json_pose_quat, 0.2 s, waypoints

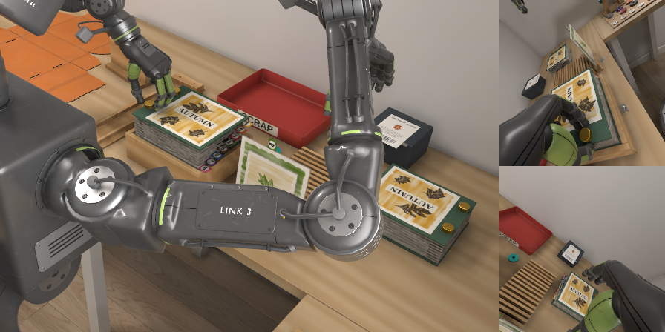R 448 -355 1105, 0 1 -100, 100 -1 0, 96, tips 15 -12 123, 21 106 124, 4 106 125, -13 107 122, -28 104 102. L 426 79 914, 0 0 -100, -21 98 0, 27, tips 15 -26 124, 23 -67 125, 6 -68 125, -10 -40 64, -21 -39 58. Base. Camera -381 -715 1632, 66 43 -62, 59 -80 7
{"right": {"position": [0.448, -0.355, 1.105], "rotation": [0.004, -0.711, -0.703, -0.005], "gripper": 0.096, "thumb": [0.015, -0.012, 0.123], "index": [0.021, 0.106, 0.124], "middle": [0.004, 0.106, 0.125], "ring": [-0.013, 0.107, 0.122], "little": [-0.028, 0.104, 0.102]}, "left": {"position": [0.426, 0.079, 0.914], "rotation": [0.001, -0.107, 0.994, -0.001], "gripper": 0.027, "thumb": [0.015, -0.026, 0.124], "index": [0.023, -0.067, 0.125], "middle": [0.006, -0.068, 0.125], "ring": [-0.010, -0.040, 0.064], "little": [-0.021, -0.039, 0.058]}, "base": [0.000, 0.000, 0.000]}

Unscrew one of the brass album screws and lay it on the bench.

{"right": {"rotation": [0.007, -0.710, -0.704, -0.007]}, "left": {"position": [0.427, 0.077, 0.914], "rotation": [0.002, 0.359, 0.933, -0.003], "gripper": 0.026, "thumb": [0.015, -0.025, 0.124], "ring": [-0.010, -0.040, 0.066], "little": [-0.021, -0.039, 0.059]}}
